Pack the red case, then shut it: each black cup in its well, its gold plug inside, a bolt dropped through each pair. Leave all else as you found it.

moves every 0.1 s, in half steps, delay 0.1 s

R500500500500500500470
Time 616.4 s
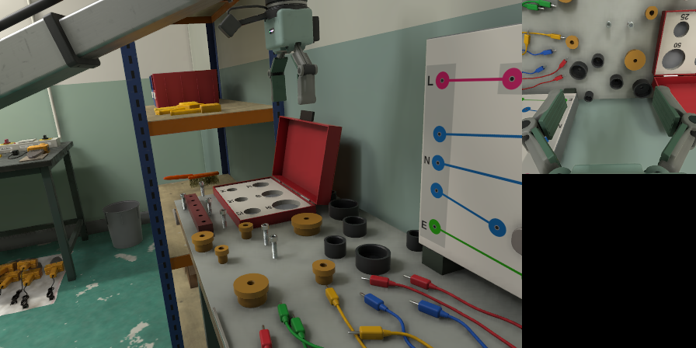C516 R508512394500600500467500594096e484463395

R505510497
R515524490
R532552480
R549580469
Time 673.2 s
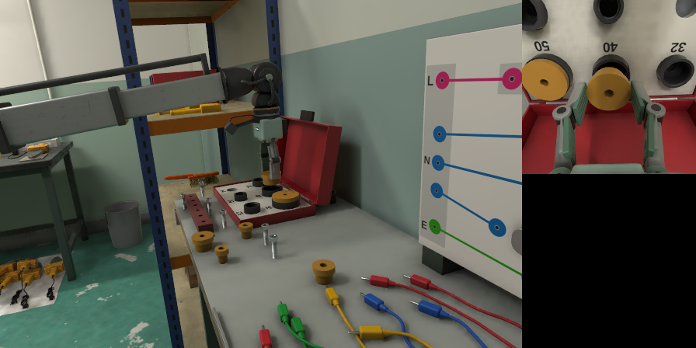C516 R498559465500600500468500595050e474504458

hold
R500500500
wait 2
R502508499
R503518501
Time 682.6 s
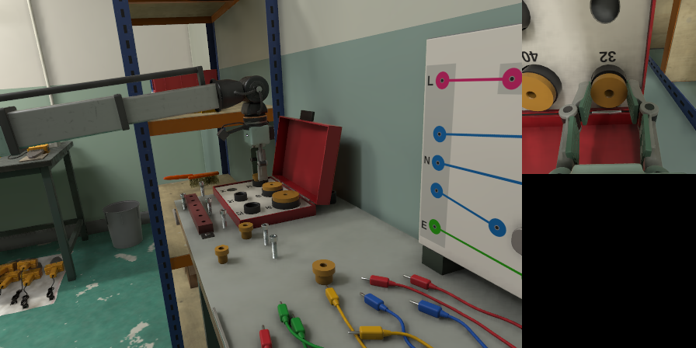C516 R490566487500600500468500595040e467510478

hold
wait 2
R500500500500500500510
R500500500500500500508
hold
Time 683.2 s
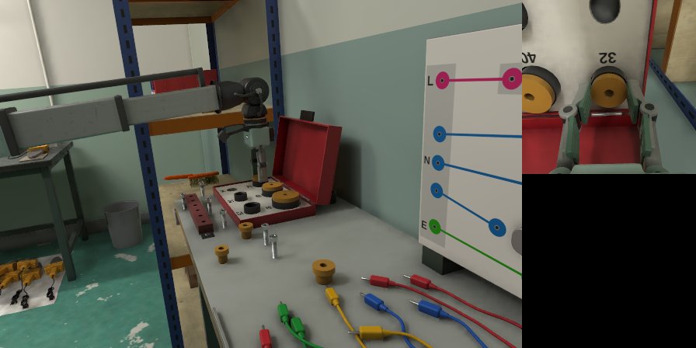C516 R490566487500600500468500595040e467511478

hold
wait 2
R500492500
R502480499
R504470483
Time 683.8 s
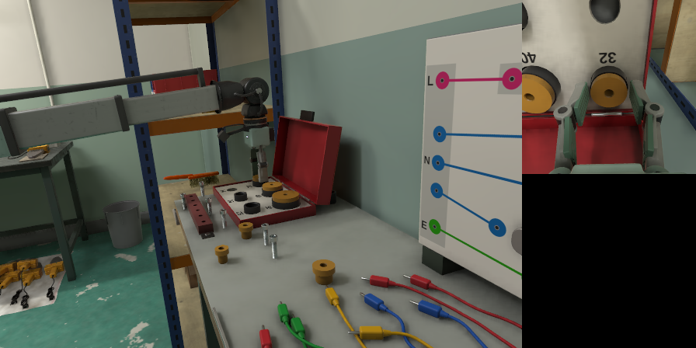C516 R490566487500600500468500595048e467511478

R508466457
R517468421
R522472389
R526478365
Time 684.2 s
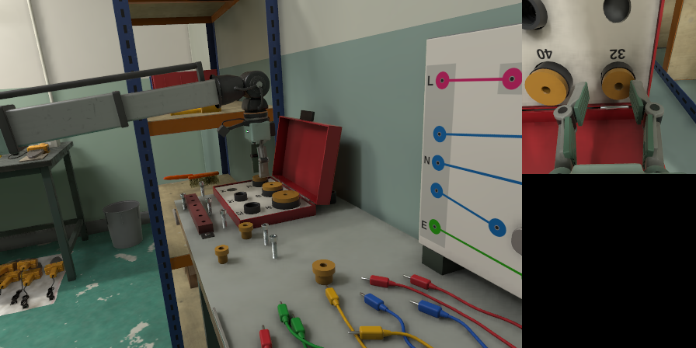C516 R491562484500600500468500595048e468507474

R530484352
R531490346
R533492345
R531494343
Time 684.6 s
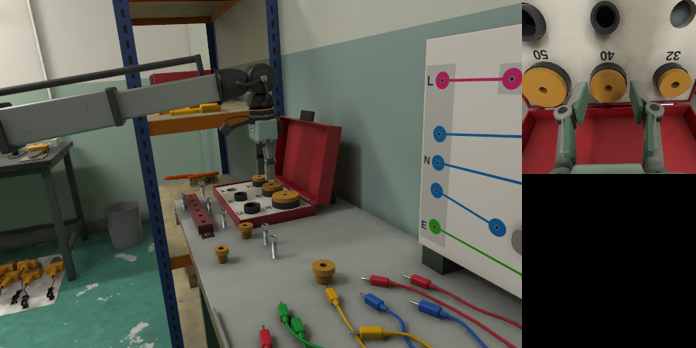C516 R495559465500600501468499595048e472504455

R531496343
R531498343
R531498343
R531500343
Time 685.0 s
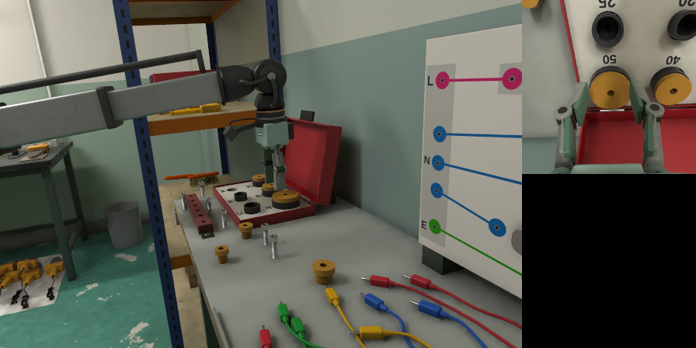C516 R500558438500600501468499595048e476504434

R531502343
R533504345
R533506345
R533506345
